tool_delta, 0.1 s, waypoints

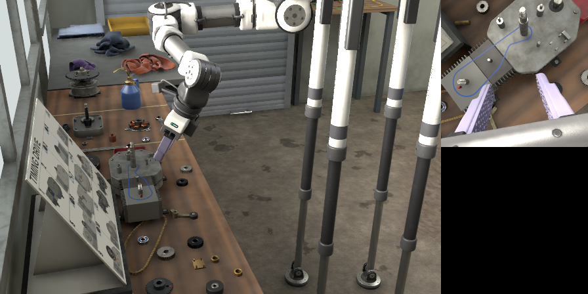R -139 555 1134, -45 89 10, 22 0 98, 56. Base. Camera 690, 0 43 90, 100 0 0

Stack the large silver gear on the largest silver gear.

R458408490500500501500 B500500500
